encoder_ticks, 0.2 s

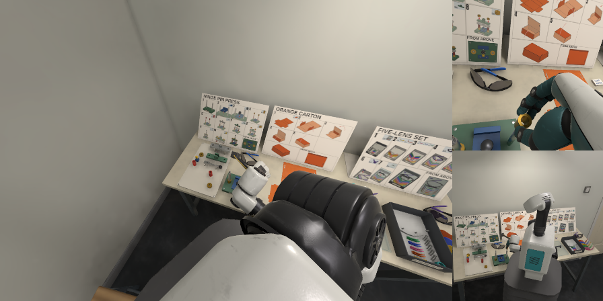R joints -33 15 135 -28 -90 104, 236 -373 159, 33 -1 -94, -1 -100 0, 13, tips 15 31 124, 24 57 125, 7 59 125, -10 43 56, -22 42 51. Torso joints 454. Base. Head -41 51. Camera 45 -55 763, 47 -41 -78, -66 -75 0
1669,2213,3581,1731,1029,3227,13,15,31,124,24,57,125,7,59,125,-10,43,56,-22,42,51,454,0,0,2048,1577,2627

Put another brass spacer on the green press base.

1675,2199,3571,1720,1031,3218,0,17,45,120,23,51,123,6,52,122,-10,43,56,-21,42,51,454,0,0,2048,1577,2627
